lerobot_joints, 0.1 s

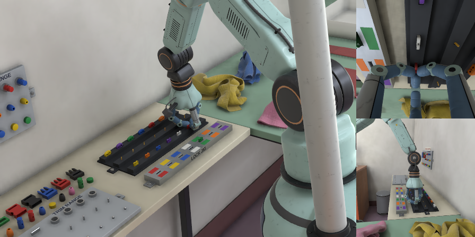R joints 39 47 95 -13 28 18, 382 -390 18, -5 -20 -98, 72 -69 11, 2, tips 0 -9 133, 9 6 133, -6 4 132. Torso joints 277. Base. Camera -176 1067 855, 34 -82 -46, -94 -34 -7
{"j1.pos": 38.5, "j2.pos": 47.1, "j3.pos": 94.6, "j4.pos": -13.1, "j5.pos": 27.8, "j6.pos": 17.6, "grip.pos": 2, "thumb_x.pos": 0.0, "thumb_y.pos": -9.3, "thumb_z.pos": 133.1, "index_x.pos": 9.2, "index_y.pos": 5.7, "index_z.pos": 133.2, "middle_x.pos": -6.3, "middle_y.pos": 3.8, "middle_z.pos": 132.5, "t1.pos": 276.7, "forward.pos": 0.0, "left.pos": 0.0, "turn_left.pos": 0.0}

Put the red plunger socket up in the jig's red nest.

{"j1.pos": 38.5, "j2.pos": 45.9, "j3.pos": 95.0, "j4.pos": -12.8, "j5.pos": 28.5, "j6.pos": 17.2, "grip.pos": 0, "thumb_x.pos": 0.0, "thumb_y.pos": -8.2, "thumb_z.pos": 132.4, "index_x.pos": 7.8, "index_y.pos": 3.8, "index_z.pos": 132.1, "middle_x.pos": -5.9, "middle_y.pos": 3.2, "middle_z.pos": 131.9, "t1.pos": 276.7, "forward.pos": 0.0, "left.pos": 0.0, "turn_left.pos": 0.0}
